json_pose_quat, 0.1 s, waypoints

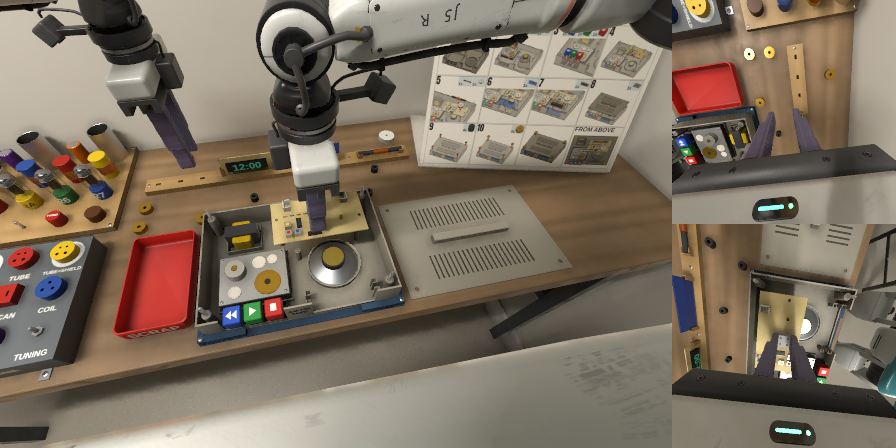R 412 -28 98, 0 0 -100, -100 -3 0, 21. L 578 180 116, -1 0 -100, 100 2 -1, 33. Base. Head -10 55. Camera 141 -12 464, 56 -10 -82, -17 -99 0
{"right": {"position": [0.412, -0.028, 0.098], "rotation": [0.001, 0.717, -0.697, 0.002], "gripper": 0.021}, "left": {"position": [0.578, 0.180, 0.116], "rotation": [0.003, -0.698, -0.716, 0.004], "gripper": 0.033}, "base": [0.000, 0.000, 0.000], "head": [-0.173, 0.961]}

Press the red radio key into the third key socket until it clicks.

{"right": {"position": [0.412, -0.027, 0.073], "rotation": [-0.002, 0.717, -0.697, 0.000], "gripper": 0.000}, "left": {"position": [0.592, 0.184, 0.100], "rotation": [0.001, -0.698, -0.716, -0.001]}, "head": [-0.173, 0.955]}
